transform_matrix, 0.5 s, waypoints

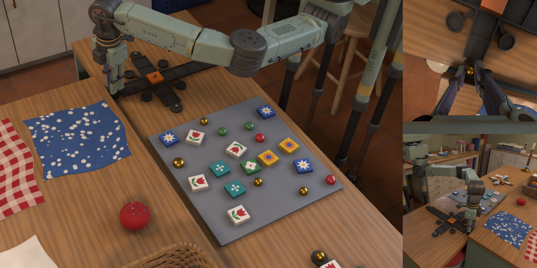R 765 -314 44, 0 0 -100, -5 100 0, 19. Camera 1446 625 1054, -52 -45 -73, -70 72 5
matrix: -0.999 -0.047 -0.002 0.765 -0.047 0.999 -0.001 -0.314 0.002 -0.001 -1.000 0.044; gripper: 0.019

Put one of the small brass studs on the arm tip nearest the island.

matrix: -0.999 -0.049 -0.002 0.765 -0.049 0.999 -0.002 -0.314 0.002 -0.001 -1.000 0.037; gripper: 0.000
